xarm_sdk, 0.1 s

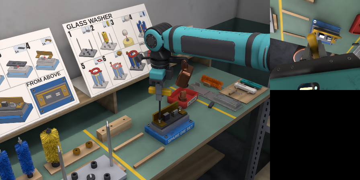R 699 80 188, 0 0 -100, 53 -85 0, 19. Camera 19 713 749, 69 -53 -50, -62 -78 -4
arm.set_servo_cartesian([698.7, 79.8, 188.0, 179.8, 0.2, 32.1])
arm.set_gripper_position(149)

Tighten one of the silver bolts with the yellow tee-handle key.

arm.set_servo_cartesian([699.3, 79.3, 193.6, 179.8, 0.3, 19.1])
arm.set_gripper_position(4)
